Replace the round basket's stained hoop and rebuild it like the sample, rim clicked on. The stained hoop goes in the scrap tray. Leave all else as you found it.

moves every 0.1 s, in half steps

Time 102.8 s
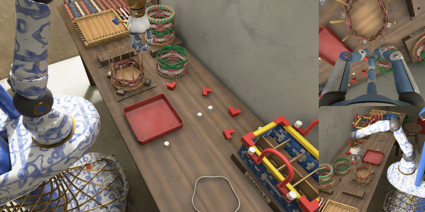C551 R472646447499600500560501580013t500485646i512507647m488507646e421557389

Rt500504500m504498500
Ri496498500
Rt500504500i495497500m505497500
Rt500504500i495497500m504497500
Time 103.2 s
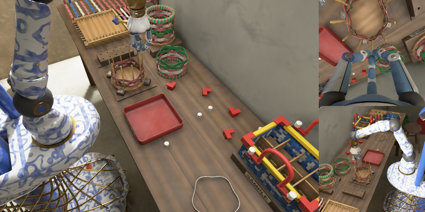C551 R472646447499600500560501580004t500489646i508505647m492505647e421557389

Rt500504500m504497500
Rt500504500i496498499m504498499
Rt500502500i497499499m503499499
Rt500504498i493496496m507497496
Rm507496496
Ri493496496
R500502500t500504498
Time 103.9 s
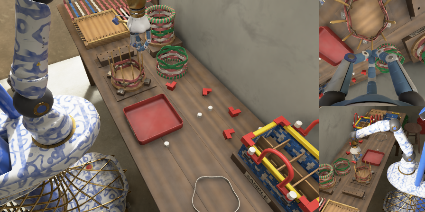C551 R472646447499600500560501580000t500492647i506503647m494503647e421557389

R501514501
R501522501
R501518501
R500512500
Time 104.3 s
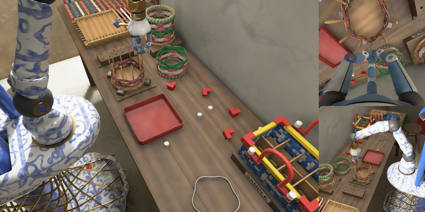C551 R473650447499600500560501580000t500492647i506503647m494503647e422558390

R500512500
R500512500
R500512500
R497514500499500501500t500505498i492496496m508496496
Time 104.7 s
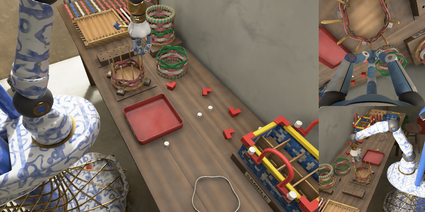C551 R473652447499600500560501580000t500494646i505502646m496502646e422558391

R499516501
R500518500m507497497
Rm506496497
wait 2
R500510500
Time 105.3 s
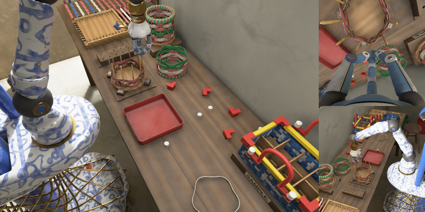C551 R472652447499600500560501580000t500495646i504502647m497502646e422559391

R500502500
R500496497
R500488497t500504498
R499480499
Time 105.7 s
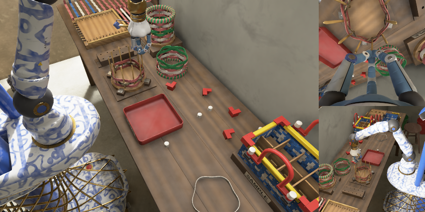C551 R472650447499600499560502580000t500493646i505503647m495502647e422558391

R497476500t500504498i493496495m507497496
R489478497t500483505i512507503m488508504
R475482493t500444506i550529504m450530504
R453488486500500497500t500417493i570541495m430541495
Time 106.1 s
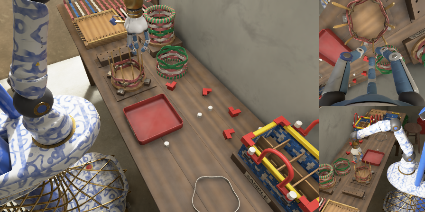C551 R468646446499600499560501580054t500461654i528516653m472517653e419557389

R437494481t500430487i566539487m433538487
R444498483499500499500t500459485i541524484
R464500490m481511489
R482500495
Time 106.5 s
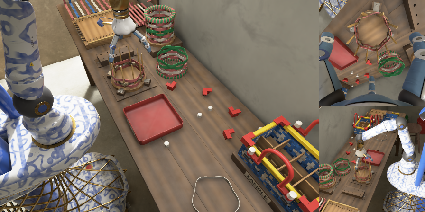C551 R458645443501600499560500580142t500405639i581547639m418547639e412553383

R493500498t500498498
hold
Rt500500499
hold
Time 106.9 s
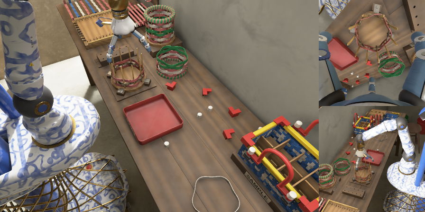C551 R458645443500600499560501580142t500404637i583548638m417548638e411553383

R501504499
R500520500500500497500
R500540500502500496500
R500554500503500497500
